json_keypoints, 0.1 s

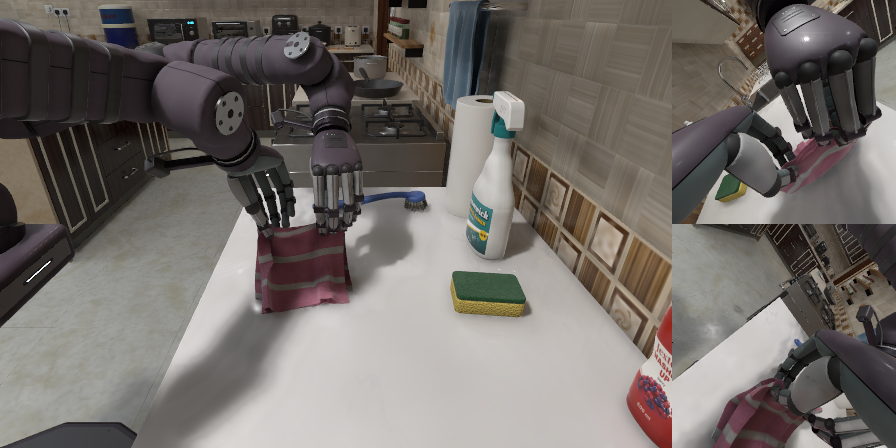R 602 83 998, 25 5 -97, -7 100 3, 0, tips 16 35 140, 20 49 141, 5 45 142, -13 43 136, -27 45 121. L 693 90 996, 2 -23 -97, -7 97 -23, 0, tips 16 -29 139, 21 -43 141, 5 -42 140, -12 -42 136, -27 -45 121. Camera 713 -488 1306, -1 88 -47, 100 0 -1
{"right": {"points": [571.5, 77.9, 1113.6, 602.8, 73.4, 997.4, 601.4, 93.4, 997.9], "thumb": [15.6, 34.7, 139.8], "index": [20.4, 48.9, 140.5], "middle": [4.6, 44.9, 141.9], "ring": [-13.0, 42.8, 135.8], "little": [-27.3, 44.8, 120.8]}, "left": {"points": [691.2, 117.3, 1112.6, 692.8, 99.4, 993.6, 694.1, 80.0, 998.2], "thumb": [15.7, -29.2, 139.3], "index": [21.1, -43.4, 141.0], "middle": [5.1, -41.7, 140.4], "ring": [-12.4, -42.2, 136.4], "little": [-27.4, -44.9, 120.8]}}

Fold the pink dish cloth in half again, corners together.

{"right": {"points": [568.0, 118.7, 1085.8, 599.5, 114.6, 969.6, 598.2, 134.5, 970.3], "thumb": [19.1, 67.1, 125.0], "index": [18.7, 31.6, 131.7], "middle": [5.1, 33.2, 135.0], "ring": [-12.9, 43.2, 135.8], "little": [-27.3, 45.3, 120.8]}, "left": {"points": [690.2, 150.8, 1086.2, 690.9, 140.1, 966.3, 692.2, 120.4, 969.7], "thumb": [18.4, -60.7, 127.1], "index": [17.7, -24.7, 130.7], "middle": [5.0, -32.8, 135.0], "ring": [-12.4, -42.1, 136.4], "little": [-27.4, -45.4, 120.8]}}
